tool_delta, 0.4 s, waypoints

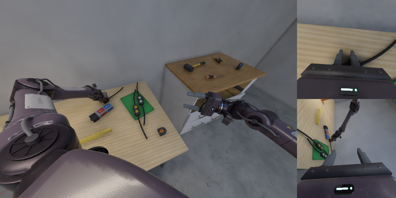R 190 354 322, -95 4 31, -1 -100 9, 68. L -423 652 631, -26 74 62, 92 0 38, 24. Base. Head 29 47. Camera 1493, 0 73 68, 100 0 0

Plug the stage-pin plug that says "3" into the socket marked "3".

R500500500500500500500 L491493482500500500500 B500500500 E500500
